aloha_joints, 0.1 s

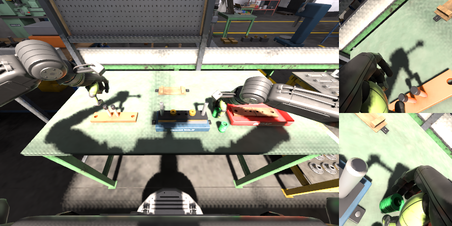R joints 94 63 -94 121 60 -69 60, 476 -229 37, 0 -1 -100, 100 8 0, 44, tips 15 17 125, 21 76 125, 4 76 125, -13 77 122, -27 79 109. L joints 97 67 -77 121 72 -84 55, 459 268 131, 0 0 -100, -100 -2 0, 31, tips 16 -16 107, 16 -79 108, 6 -43 74, -10 -41 66, -22 -39 60. Torso joints 320. Base. Head 0 48. Camera 101 0 437, 67 0 -74, 0 -100 0
[1.689, 1.173, -1.349, 2.118, 1.254, -1.459, 0.954, 0.32, 0.016, -0.016, 0.107, 0.016, -0.079, 0.108, 0.006, -0.043, 0.074, -0.010, -0.041, 0.066, -0.022, -0.039, 0.060, 1.642, 1.093, -1.637, 2.119, 1.046, -1.200, 1.053, 0.46, 0.015, 0.017, 0.125, 0.021, 0.076, 0.125, 0.004, 0.076, 0.125, -0.013, 0.077, 0.122, -0.027, 0.079, 0.109, 0.320, 0.000, 0.000, 0.000, 0.002, 0.836]

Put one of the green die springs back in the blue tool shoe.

[1.689, 1.173, -1.349, 2.118, 1.254, -1.459, 0.954, 0.32, 0.016, -0.015, 0.108, 0.016, -0.080, 0.108, 0.006, -0.043, 0.074, -0.010, -0.041, 0.066, -0.022, -0.039, 0.060, 1.643, 1.093, -1.637, 2.119, 1.047, -1.200, 1.053, 0.39, 0.015, 0.023, 0.125, 0.021, 0.071, 0.125, 0.004, 0.071, 0.125, -0.013, 0.072, 0.122, -0.027, 0.075, 0.109, 0.320, 0.000, 0.000, 0.000, 0.001, 0.834]
